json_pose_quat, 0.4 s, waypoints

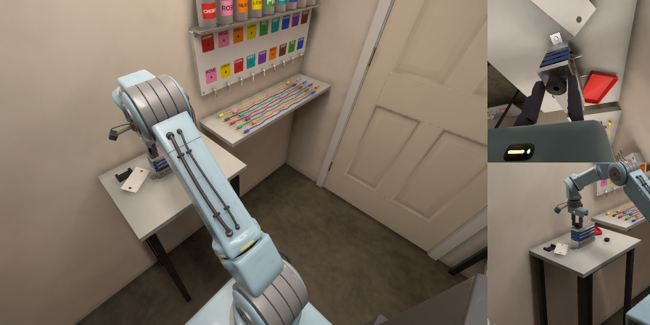R 671 -58 121, 0 0 -100, 100 -8 0, 38. Base. Camera -1 127 635, 52 -50 -69, -70 -72 0
{"arm": {"position": [0.671, -0.058, 0.121], "rotation": [0.001, 0.736, 0.677, 0.001], "gripper": 0.038}, "base": [0.000, 0.000, 0.000]}

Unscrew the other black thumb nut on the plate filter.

{"arm": {"position": [0.662, -0.071, 0.122], "rotation": [-0.001, 0.958, 0.286, 0.000]}}
